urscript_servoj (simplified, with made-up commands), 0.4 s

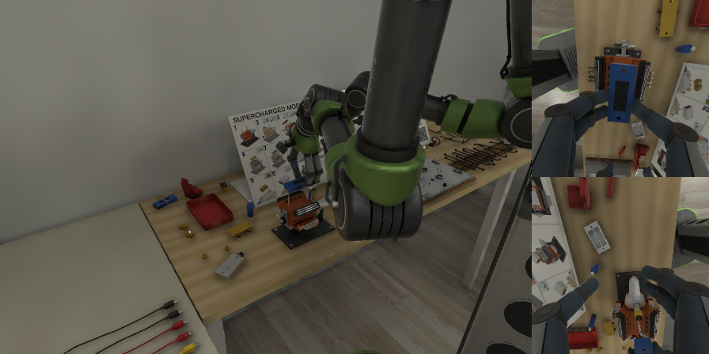R joints -4 -25 122 -17 -61 -153, 367 -230 950, 0 0 -100, -94 34 0, 55, tips 0 -37 146, 12 35 146, -12 35 147. L joints -49 -2 103 -20 -66 -149, 391 -84 955, 0 0 -100, 94 -35 0, 23, tips 0 20 144, 12 -21 146, -12 -21 146. Torso joints 782. Base. Camera -36 601 1421, 55 -68 -50, -79 -61 -3
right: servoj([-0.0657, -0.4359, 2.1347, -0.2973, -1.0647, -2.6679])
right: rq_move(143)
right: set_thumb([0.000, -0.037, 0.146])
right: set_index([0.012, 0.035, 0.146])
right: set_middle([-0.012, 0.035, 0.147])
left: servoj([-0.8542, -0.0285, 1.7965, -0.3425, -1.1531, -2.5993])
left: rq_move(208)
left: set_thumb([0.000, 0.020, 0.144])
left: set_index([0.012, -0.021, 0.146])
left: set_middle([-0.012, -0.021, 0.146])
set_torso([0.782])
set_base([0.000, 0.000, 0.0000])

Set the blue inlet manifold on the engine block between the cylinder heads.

right: set_index([0.012, 0.036, 0.146])
right: set_middle([-0.012, 0.035, 0.146])
left: servoj([-0.8461, -0.0123, 1.7751, -0.3285, -1.1713, -2.6139])
left: rq_move(238)
left: set_thumb([0.000, -0.005, 0.133])
left: set_index([0.012, 0.005, 0.135])
left: set_middle([-0.012, 0.005, 0.135])
set_base([0.000, 0.000, 0.0002])
